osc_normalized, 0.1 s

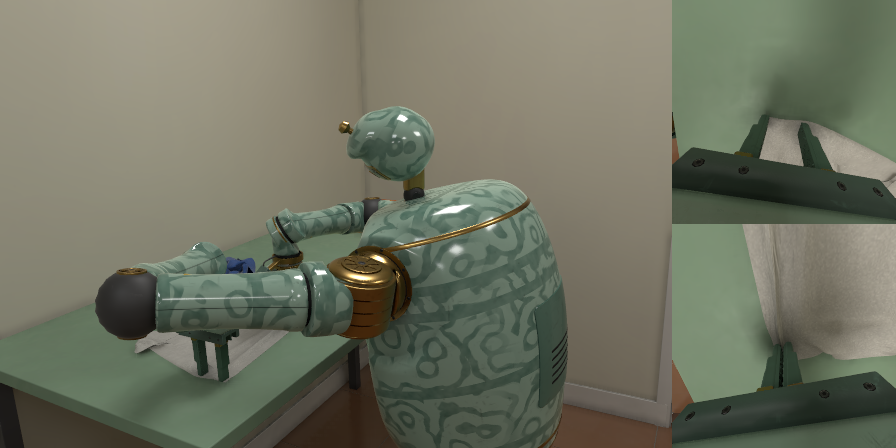R 469 -71 14, 0 -1 -100, 98 19 0, 2. L 455 208 14, -1 0 -100, 100 1 -1, 42. Base. Camera -308 953 548, 52 -82 -24, -85 -52 -5

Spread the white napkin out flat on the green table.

[-0.006, -0.004, 0.005, -0.003, -0.006, -0.022, 0.99, 0.000, 0.024, 0.000, 0.000, 0.000, 0.000, 0.24, 0.000, 0.000, 0.000]
